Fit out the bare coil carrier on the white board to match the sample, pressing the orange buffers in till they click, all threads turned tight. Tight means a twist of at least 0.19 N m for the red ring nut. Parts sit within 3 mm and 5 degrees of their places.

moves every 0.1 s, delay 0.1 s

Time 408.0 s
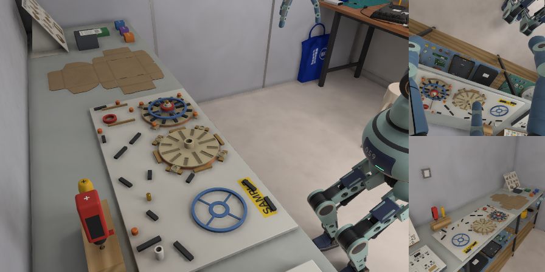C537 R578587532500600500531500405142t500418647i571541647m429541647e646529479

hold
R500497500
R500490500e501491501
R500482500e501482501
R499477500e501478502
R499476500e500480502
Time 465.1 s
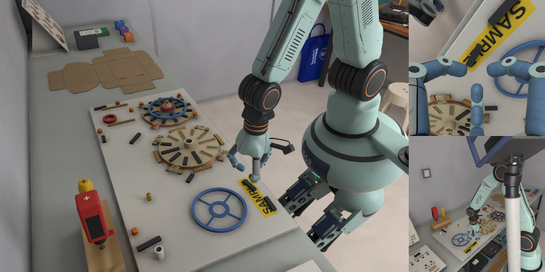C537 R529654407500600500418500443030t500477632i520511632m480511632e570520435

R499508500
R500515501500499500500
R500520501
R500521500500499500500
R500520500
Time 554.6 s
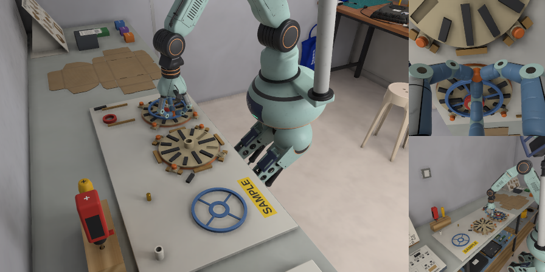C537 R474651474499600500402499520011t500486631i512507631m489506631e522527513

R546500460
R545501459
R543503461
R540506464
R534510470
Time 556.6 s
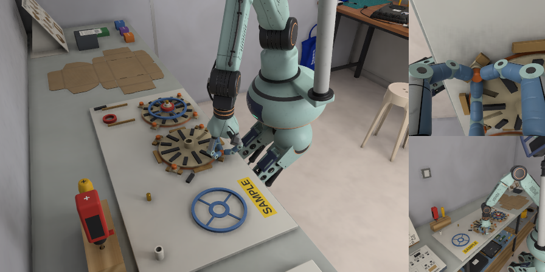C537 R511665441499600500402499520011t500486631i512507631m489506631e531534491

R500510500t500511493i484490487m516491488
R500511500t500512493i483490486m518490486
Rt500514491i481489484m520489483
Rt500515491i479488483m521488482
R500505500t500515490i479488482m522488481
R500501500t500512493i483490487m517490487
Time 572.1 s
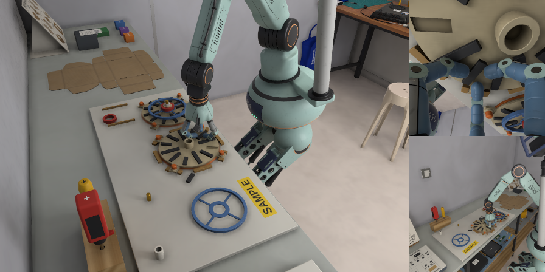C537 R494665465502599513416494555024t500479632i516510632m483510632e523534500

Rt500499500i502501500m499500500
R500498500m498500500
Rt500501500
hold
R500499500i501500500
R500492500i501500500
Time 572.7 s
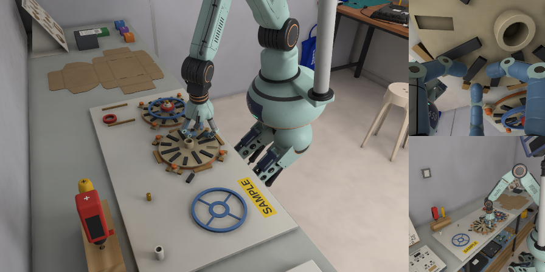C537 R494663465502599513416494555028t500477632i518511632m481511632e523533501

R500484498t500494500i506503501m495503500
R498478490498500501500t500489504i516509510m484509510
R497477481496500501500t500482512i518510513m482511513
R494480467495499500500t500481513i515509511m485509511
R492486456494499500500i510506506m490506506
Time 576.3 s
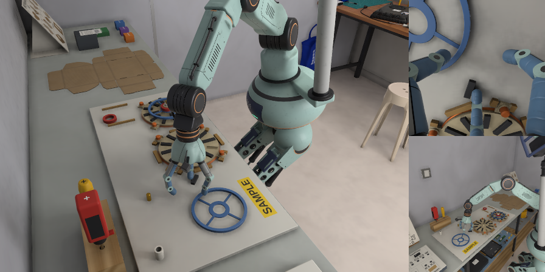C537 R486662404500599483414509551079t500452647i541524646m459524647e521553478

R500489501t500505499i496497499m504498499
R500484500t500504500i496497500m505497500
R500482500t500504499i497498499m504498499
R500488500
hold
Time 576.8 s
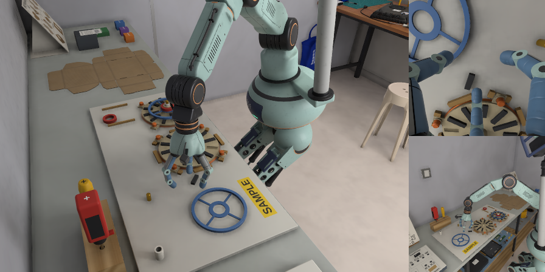C537 R486655404500599483415509551070t500456646i538522646m463521646e522550481

hold
hold
R502500503501507500500t500507494i489494487m510494487
R504500506503515500500t500511489
R505499508504521499500t500511488i490495489m509495489
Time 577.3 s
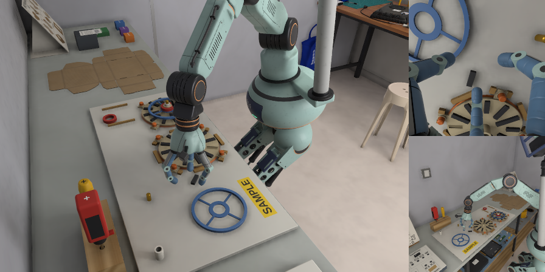C537 R487654405499599484418508557057t500461642i531518640m469518640e523549481

R506500509505526499500t500509492i492495496m508495496
R506500510506528498500t500505497i495497499m505497499
R506500510506528497500t500504499i496497500m504497500
R505500509505528497500t500504500i497498500m503498500
R504500508505527497500t500495502i499499499m502499499
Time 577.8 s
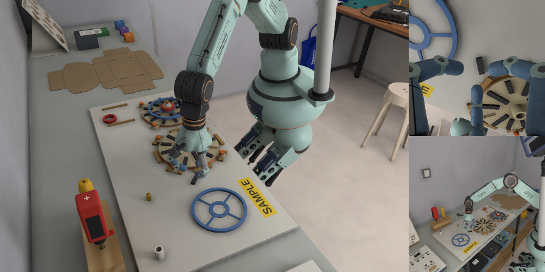C537 R490654410497600496460503592034t500474633i521512633m479512633e525548480

R504500507504521497500t500501499i495497498m505497498
R503500506502513498500t500502499i499499499m501500499
R502500504501507499500t500507498i497498499m503498499
hold
Rt500503499i498499499
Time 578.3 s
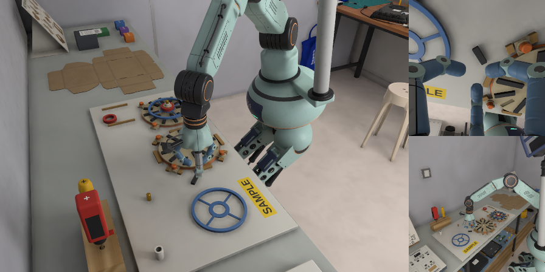C537 R491654413500600500483500599027t500476632i518510631m482510631e525548481

Rt500500501i502502502m498502502
R500501500i503502502
R500507500
R499515500
R499520500m499500500
R499521500
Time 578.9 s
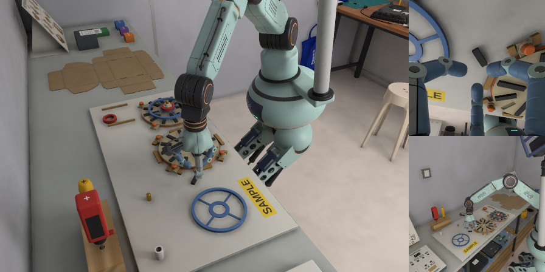C537 R491659413500600500483500598029t500477633i520511633m481512633e524551479

R500520500
R500517500
R500512500
R500508500
R500505500
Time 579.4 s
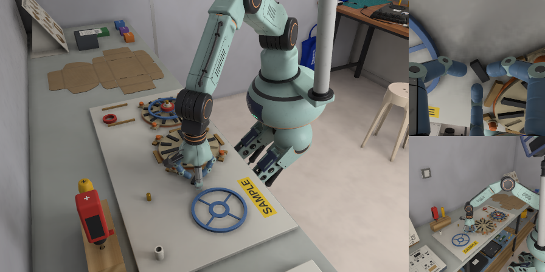C537 R491667413500600500482500598030t500477633i520512633m480511633e523554477

R500503500
hold
Rt500505500i496497500m504497500
hold
Rt500505500i496498500m504498500
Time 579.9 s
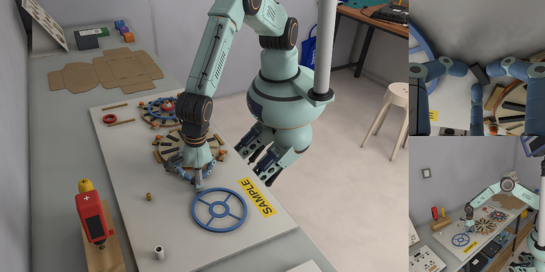C537 R491668413500600500482500598024t500480633i518510633m482510633e522555476

Rt500504500i495498500m505498500
Rt500504500i495498500m505498500
Rt500501500i498499500m502499500
Rt500500498i497498498m502499498
Rt500500498i497498497m502499497
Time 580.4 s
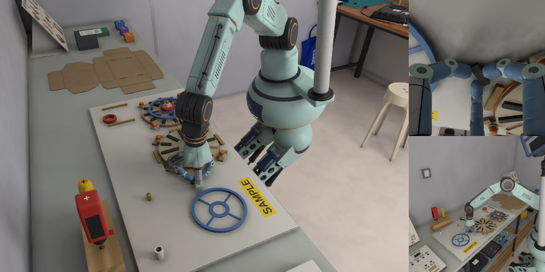C537 R491668413500600500482500598017t500483633i515509633m486508633e522555476

Rt500503498i495497497m504498497
Rm504499499
hold
hold
hold
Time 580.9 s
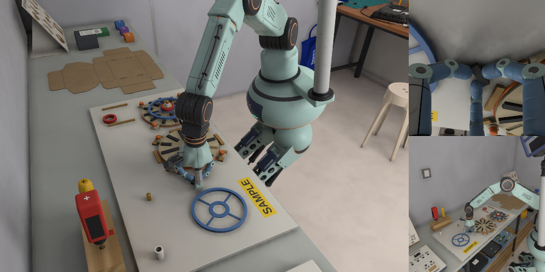C537 R491669413500600500482500598015t500485632i515508632m487507632e522555476

R500494501501491499500
R500488502501482499500
R501484505502474499500
R504484511503469499500
R507484518503467499500
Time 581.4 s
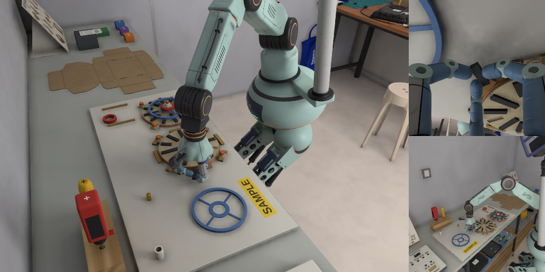C537 R492663415501600503454498589015t500485632i515508632m487507632e523553478

R509485525504466499500
R511489532504466499500
R512493536504467500500
R512497537504467501500
R512499536504466501500
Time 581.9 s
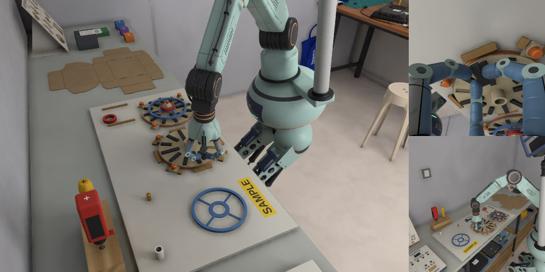C537 R497657431498600509410494543015t500485632i515508632m487507632e527542486

R511500531504467501500
R510500527504466502500
R509501523503466502500t500501500m503501498
R508502519503468502500
R505504514502476502500
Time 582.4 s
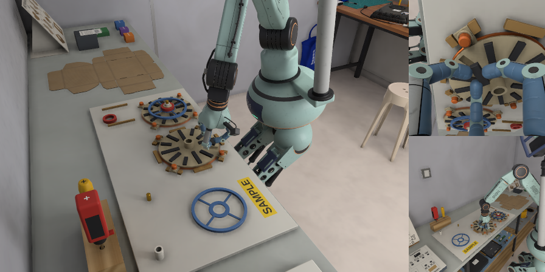C537 R503658447487599510404490475015t500484632i515508632m487507632e532531495

R503506509501484501500
R501504505501492500500
R500501502501498500500t500502499m503499499
R500500500
hold
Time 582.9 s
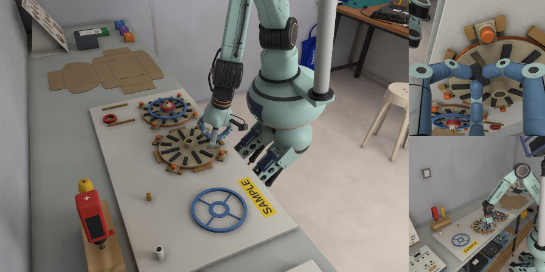C537 R504659450485598510409490460015t500485632i515508632m487507632e533530496

R500501500
R500506500501500499500
R500510500502500497500
R500511500
R500509500
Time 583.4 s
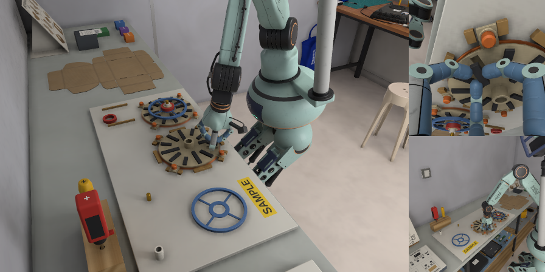C537 R504662450487599511409493460015t500485632i515508632m487507632e532532494

R500506500
R500505500
hold
R501501499t500501499i497498498
Ri499499500m501500500
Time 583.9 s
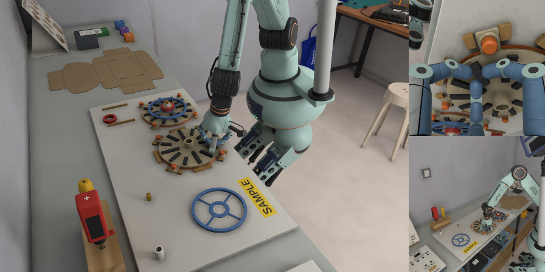C537 R504665450487599511408493460015t500485632i514508632m487506632e531534492

R501501499t500499500i501501500m499501500
Rt500497500i503502500m497502500
Rt500496500i504502500m497502500
hold
Rt500498500
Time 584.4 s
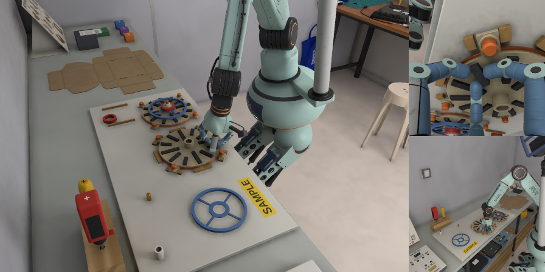C537 R504665450487599511409493460020t500481632i516509632m484508632e531534492

Ri503501501
R500500500t500497500i505503501m497502500
R500497500i506503501
R500495500i506503501
R500496500i501501500m499501500
R500498500i498499500
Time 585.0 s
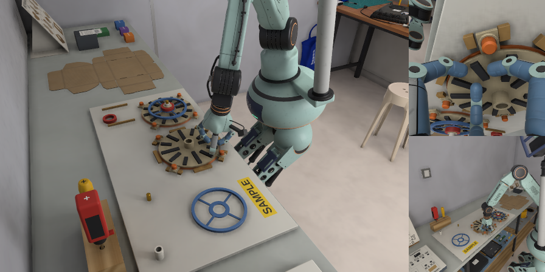C537 R504664450487599511409493460030t500478632i522512633m481510633e531533493

Rm500501500
hold
R500499500
R500492498500497499500
R500484495499494499500
R501478487498492498500
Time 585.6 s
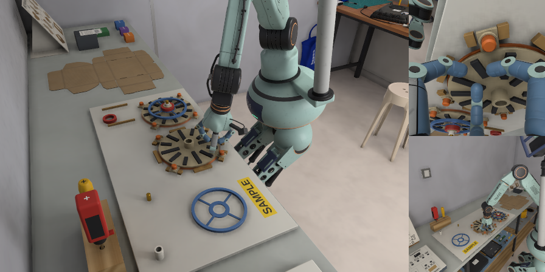C537 R504662449488599511409493459029t500477632i520511633m481511633e532533494

R501475477498490497500
R501477464498489497500
R502482453498488497500
R503490446499488497500
R503496443499489497500
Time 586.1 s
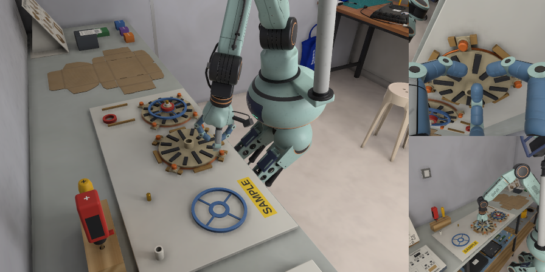C537 R505650431491599505420496441029t500477632i520511633m481511633e534534489

R503499443498489498500
R503500444498489497500
R502500447498489497500
R502501452498489497500
R502501459498489497500
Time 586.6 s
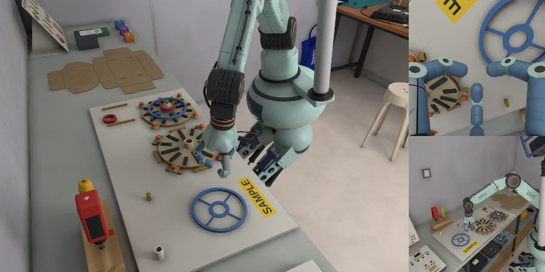C537 R506649404495600503432499427029t500477632i520511633m481511633e533547476

R501501467498489497500
R501500475499492498500
R501500481499495499500
R500500490499497500500
R500500497
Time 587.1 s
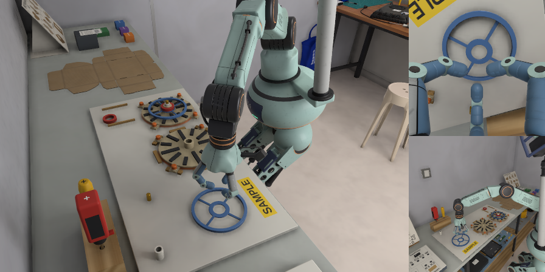C537 R507649386500600501445500417029t500477632i520511633m481511633e534563465

hold
hold
Rt500499501m499500501
Rt500489507i510506507m490506507
Rt500460512i534520513m465520513
Rt500436504i561535504m439535504
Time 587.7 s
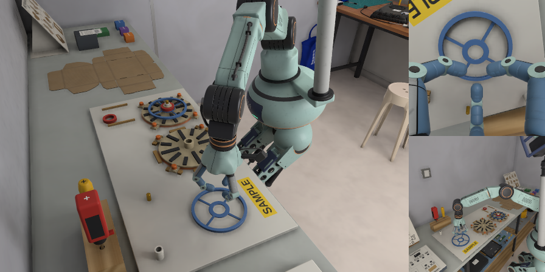C537 R507649386500600500446500416040t500471637i524514637m476514637e534563465

Rt500431490i565537489m435537489
Rt500453485i545526483m455526483
Rt500476488i522513486m478513486
Rt500490493
hold
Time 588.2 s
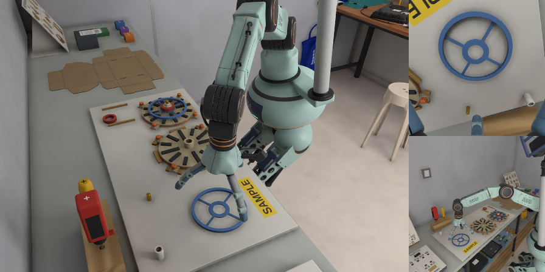C537 R507649386500600500446500416142t500394630i594554630m406554630e534563465

R500501500t500509507i494496504m505497503
R500506500t500512510i488493509m511494508
R500511501t500511509m510494507
R499514501t500512509i490494508m510494508
R499514501t500510507i494497505m508495507
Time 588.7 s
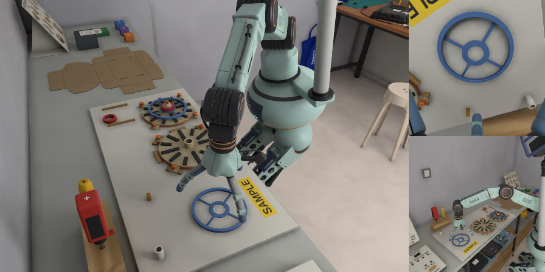C537 R507652386500600500446500416142t500402636i586549636m413550635e533564465

R500515501500499499500t500504503i495497504m506497504
R500516501t500503502i495497504m506497504
R499515501t500501500i495497503m505497503
R500513501t500504502i492496504m508495504
R500512500t500500499i497498502m502499501
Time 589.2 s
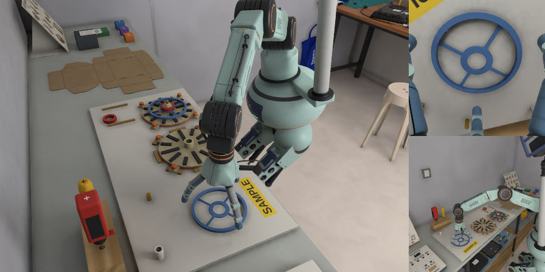C537 R507660386500600500446500416142t500411643i577544643m423545643e532567464

R500510500t500503501i494497503m505497502
R500508500t500499500i503502499m497502499
R500505500i503502498
R500503500
R500502500
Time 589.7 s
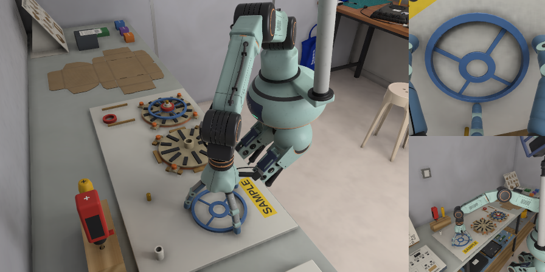C537 R507665386500600500446500416142t500412643i574543645m425543644e532569463

hold
Rt500509503i495497503m505497503
Ri492495503
Rt500507503m505497503
Rt500500501i497498501m504497501
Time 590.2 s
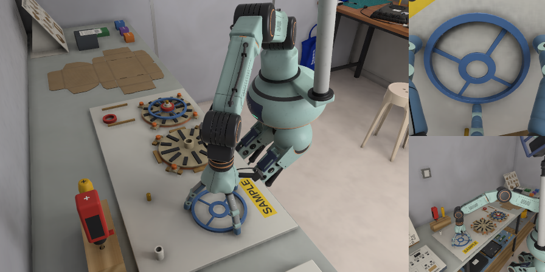C537 R507665386500600500446500416142t500418645i572542645m427542645e532570463

Rt500495499i499499501m505497501
Rt500498499i494496502m505497502
Rt500502500i489494503m507496503
hold
Rt500507503i489494502m510495503
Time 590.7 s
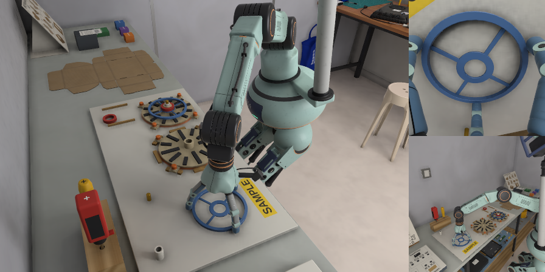C537 R507665386500600500446500416142t500416645i568538647m430540647e532570463

hold
Rt500507503i490495502
R500499500
R499492501500502500500
R498484504500503500500
R495478515500504500500
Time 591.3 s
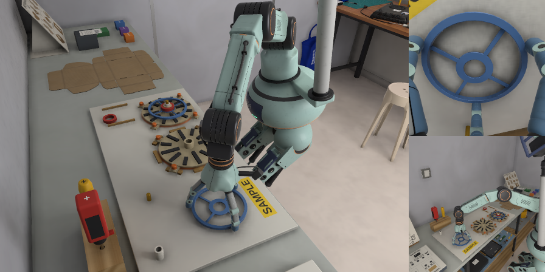C537 R506662387500600500444500417142t500417646i567538646m431539647e532567464

R491478526500506500500
R486482539500507500500
R483488548500506500500
R481494553500506500500
R480498556501506500500
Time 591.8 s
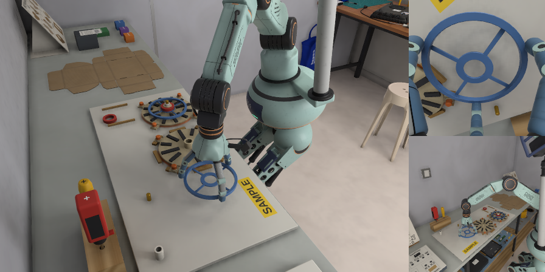C537 R500654406500600499436499423142t500417646i567538646m431539647e529551475

R480499557501506500500
R481499556501506500500
R482500553501506500500
R483500548501506500500
R485500540501506500500
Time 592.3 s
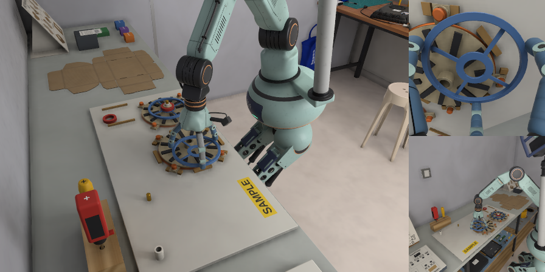C537 R490654436500600499428499431142t500417646i567538646m431539647e525537492

R488500533501506500500
R491501526501505500500
R493501518500503500500t499506502i489494503
R496501510
R499500503501501500500
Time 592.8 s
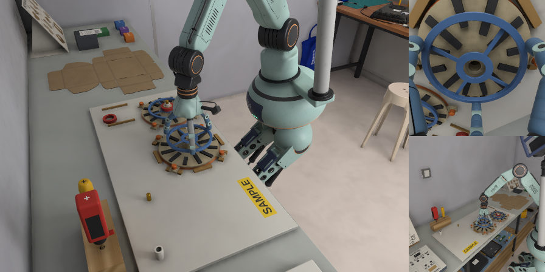C537 R485654451500600499422500437142t500417646i566538646m431539647e523532502

hold
hold
R499503499501499499500
R498506497501497499500
R499507497
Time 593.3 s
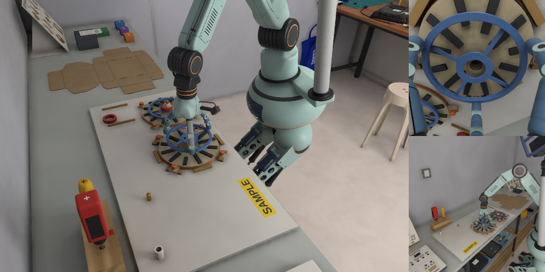C537 R485655450501600501423501436142t500417646i566538646m431539647e523533501

R500506499
R500506500
R500507500
R499508500t499505502i489493503
R500508500
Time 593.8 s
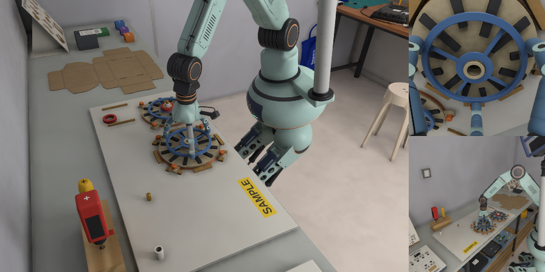C537 R485659450501600501424501435142t500417646i566538646m431539647e522535499

R500506500t499505502
R500504500t499505502i492496502m507497502
Rt500502501i497499501m502499501
Rt500499500i501501500m499501500
Rt500497498i503502500m497502499
Rt500496497i504502500m496502498
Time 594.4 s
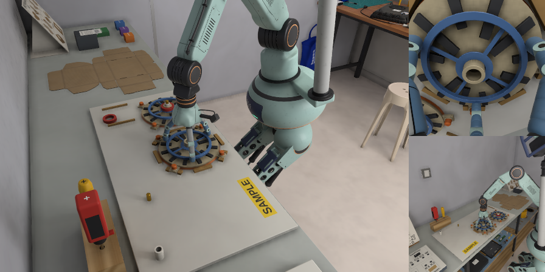C537 R485661450501600501424501435142t500415645i569538646m429540646e521536498

Ri503502500
Rt500500501i504503499m498502499
hold
Rt500503501
Rt500502500
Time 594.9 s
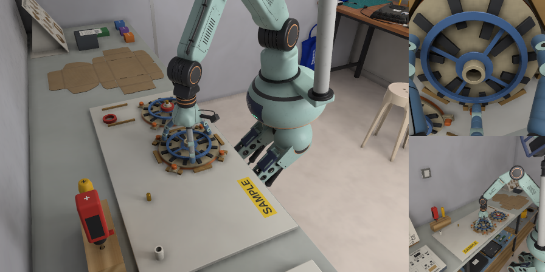C537 R485661450501600501424501435142t500415645i574542645m426542645e521536498

R500499500t500500499i501501499
R500495500
R500492500m500501500
R500494500
hold
hold
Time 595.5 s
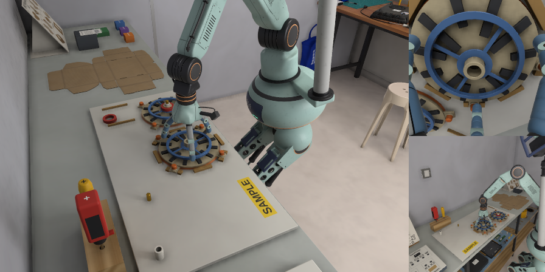C537 R485659450501600501424501435142t500414644i575543644m426543645e521535499

hold
R498492501500494500500t500514502i490495502m511493502
R493484504500488500500
R482484511500483500500t500511502i491495502
R471488517500480500500t500509501i488493501m510494500
R460494524500478500500i489494501m510494500
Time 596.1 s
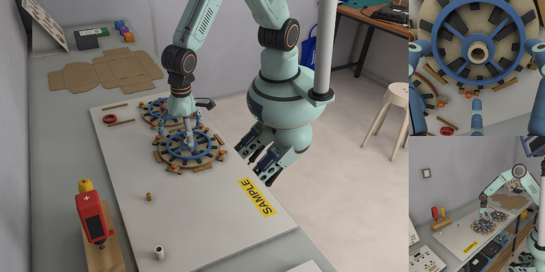C537 R479653453500600501438501421131t500427646i565537646m437536647e522533502

R452498528500477500500t500506500i490494500m510494500
R448500530500477500500t500505500i491495500m510494500
R446500531500477501500t500506500i491495500m510494500
R446501532500477501500t500507500i490494500m510494500
R447501531500478501500t500508500i490494500m510494500
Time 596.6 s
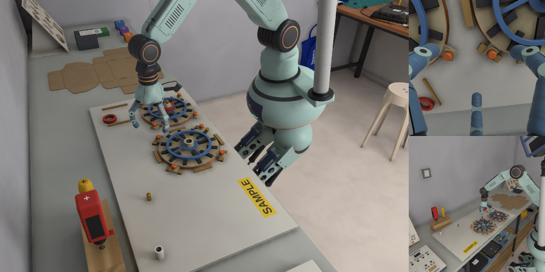C537 R453652469501600500476500403100t500438647i549528647m453527647e511537508

R447500531500478501500t500508500i490494500m510494500
R448500530500477501500t500509500i490494500m509495500
R450500529500477501500t500509500i496498500m504498500
R454500527500477501500t500509500i495497500m504498500
R460500523500477501500t500511500
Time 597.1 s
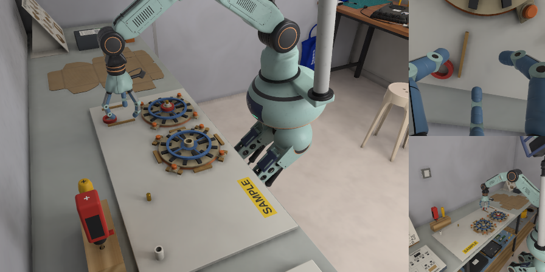C537 R423652487501600500523500403072t500452647i537521647m464521647e495551515

R468501519500478501500t500502499i494497499m506497499
R476501514500483501500t500504500i498499500m501499500
R482500510500489501500t500503499i497498499m503498499
R491500505500495501500t500508499i494496498m506496498
Rt500503500i501501500m499501500
